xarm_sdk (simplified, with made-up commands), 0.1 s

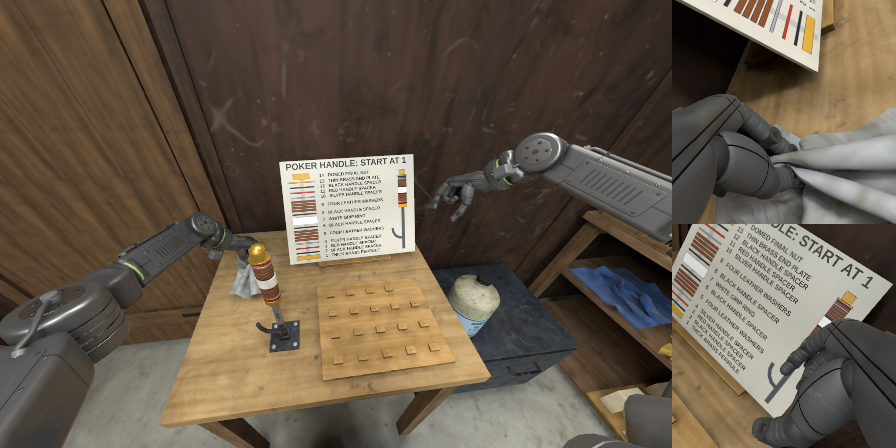R 523 -372 246, -9 33 -94, 97 26 -1, 28, tips 13 11 105, 12 68 105, 5 36 62, -8 34 55, -18 33 50. L 658 138 26, -9 -5 -99, -48 88 0, 0, tips 12 -32 105, 21 -41 105, 6 -42 106, -8 -34 50, -18 -33 45. Base. Camera 139 -19 563, 76 -16 -62, -21 -98 0
right.set_servo_cartesian([523.4, -371.5, 246.0, -179.7, -19.9, 104.7])
right.set_gripper_position(296)
right.move_thumb(12.6, 11.4, 104.5)
right.move_index(12.4, 67.8, 105.4)
right.move_middle(5.1, 36.3, 62.4)
right.move_ring(-8.1, 33.7, 55.0)
right.move_little(-18.0, 32.6, 49.7)
left.set_servo_cartesian([657.6, 138.3, 25.6, 179.9, -6.1, -151.1])
left.set_gripper_position(0)
left.move_thumb(12.2, -31.8, 105.3)
left.move_index(20.9, -41.2, 105.3)
left.move_middle(5.6, -42.1, 105.5)
left.move_ring(-8.2, -33.8, 50.4)
left.move_little(-17.8, -33.1, 45.2)
base.move(0.0, 0.0, 0.0)

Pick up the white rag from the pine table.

right.set_servo_cartesian([523.2, -371.7, 246.1, -179.6, -19.9, 104.7])
right.set_gripper_position(298)
right.move_middle(5.1, 36.4, 63.2)
right.move_ring(-8.1, 33.6, 54.9)
right.move_little(-17.8, 32.6, 49.8)
left.set_servo_cartesian([656.9, 138.6, 66.9, 179.9, -6.0, -151.2])
left.move_thumb(17.3, -69.5, 83.4)
left.move_index(14.4, -24.9, 97.1)
left.move_middle(2.9, -25.5, 94.6)
left.move_ring(-8.2, -34.3, 48.4)
left.move_little(-17.7, -34.1, 43.5)
base.move(0.1, -0.1, 0.0)
